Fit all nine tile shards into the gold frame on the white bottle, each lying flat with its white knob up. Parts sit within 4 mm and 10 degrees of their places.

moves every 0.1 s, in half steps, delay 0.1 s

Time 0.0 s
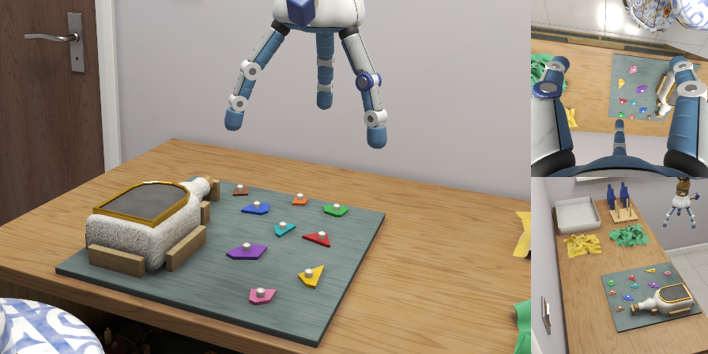C522 R513541396501600500430501571142t500418647i571541647m429541647e441472359

hold
B503497500
B512489500
B523480500
B531473500
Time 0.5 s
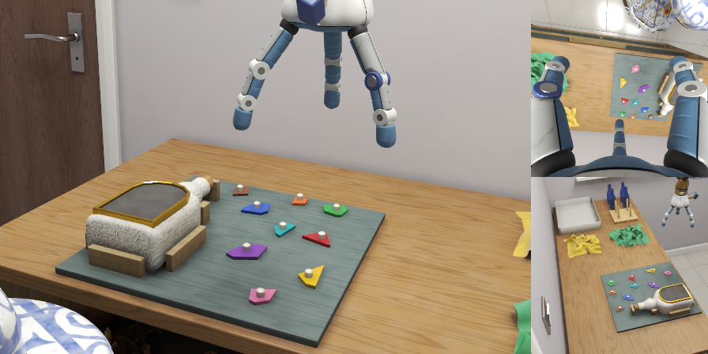C522 R520540396501600500430501571142t500418647i571541647m429541647e448472359

B534470500
B532472500
B525478500
B514488500
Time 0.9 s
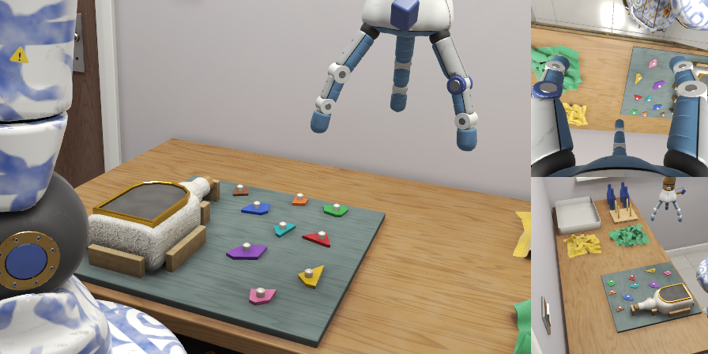C522 R539541397500600500430501571142t500418647i571541647m429541647e466472360

hold
hold
hold
hold
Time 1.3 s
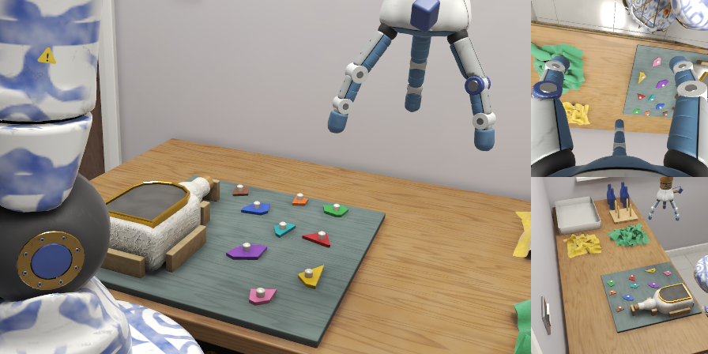C522 R540540397501600500430501571142t500418647i571541647m429541647e467472361

hold
hold
R493502510501508502500
R487504525502520507500
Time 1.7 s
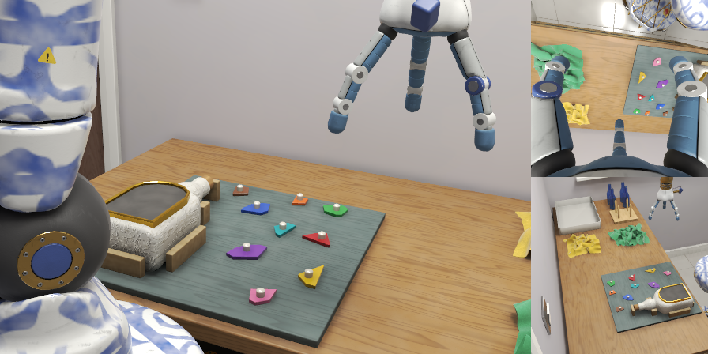C522 R539541398500600500431500573142t500418647i571541647m429541647e467472361

R474508547503536511500
R460512568504550516500
R449516585502564521500
R444518596501572525500
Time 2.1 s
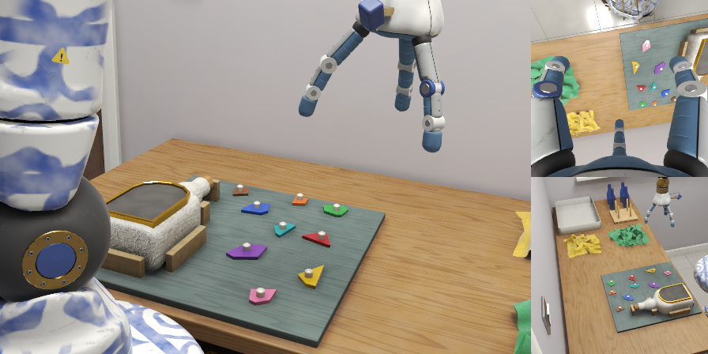C522 R531543413489599504463492593142t500418647i571541647m429541647e471473365

R445518601500574529500
R442518602498576531500
R443518600493574531500
R441518600490574535500
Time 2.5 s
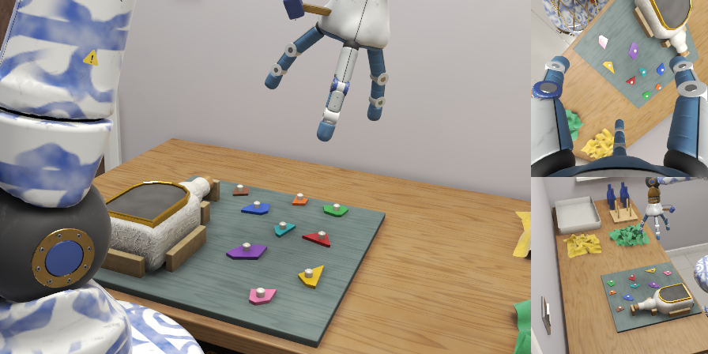C522 R517547436473595512522494597142t500418647i571541647m429541647e476476373

R443518600486572536500
R445518599484568535500
R449518592485562533500
R455516579486552529500
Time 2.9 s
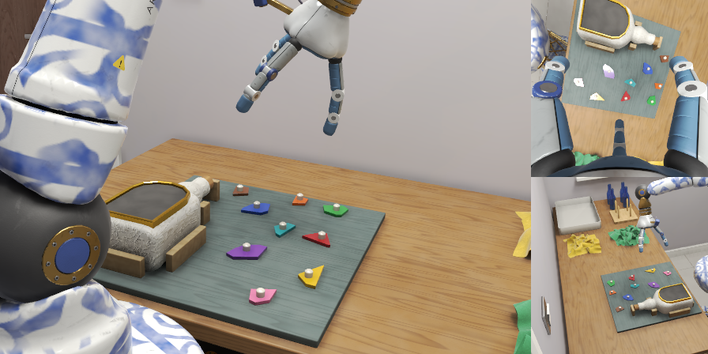C522 R505551457457588519566516573142t500418647i571541647m429541647e481481383

R468510555490538522500
R483506533494524513500
R494502515498510506500
R499500504
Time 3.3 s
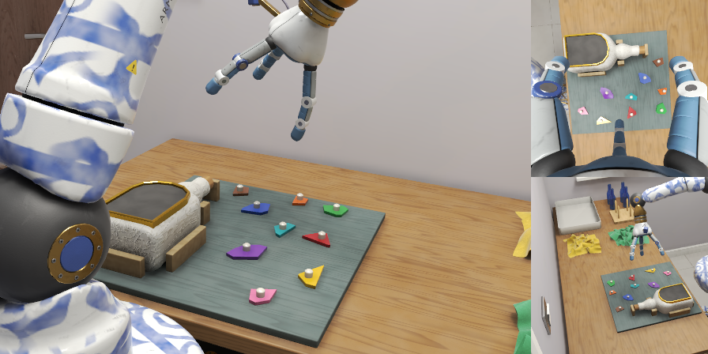C522 R500553466452585523577528558142t500418647i571541647m429541647e482483387

hold
hold
hold
hold
hold
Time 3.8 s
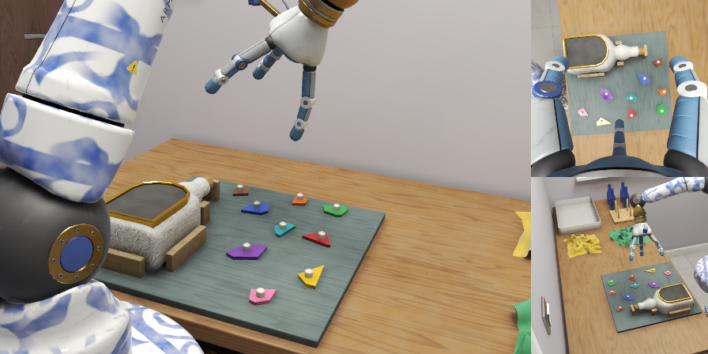C522 R500553466451584523577528558142t500418647i571541647m429541647e483483388

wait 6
R500500500t500503500i498499500m502499500
R500502500t500508500i493496500m507496500
R502504501501498498500t500512500i490494500m510494500
R502506501501498496500t500510500i491495500m509495500
R501508502499496496500t500508500i491495500m509495500
R501508502500494494500t500506500i491495500m509495500
